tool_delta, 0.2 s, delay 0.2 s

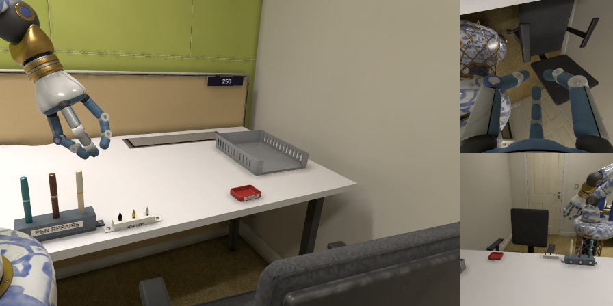R -244 232 614, 50 86 -4, 85 -50 -13, 28, tips 0 -22 146, 19 11 146, -19 11 146. Base. Camera 495, 3 34 94, 100 -9 0

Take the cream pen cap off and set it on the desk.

R512486498509505466501i500500500m500500500
